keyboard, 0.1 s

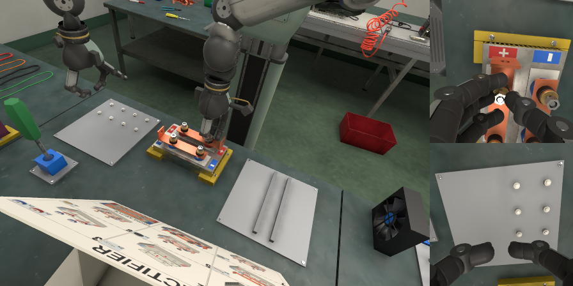R -299 391 535, 0 100 -1, 45 1 89, 13, tips 0 -16 129, 23 102 129, 0 14 130, -23 101 130. L 39 430 448, 0 100 -2, -42 -2 -91, 9, tips 0 12 145, 23 -3 145, 0 -14 147, -23 -3 144. Base. Camera 517, 9 72 69, 99 -12 0

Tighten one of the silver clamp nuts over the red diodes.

R> x1 L> e13 x9 thumb 0 -1 -1
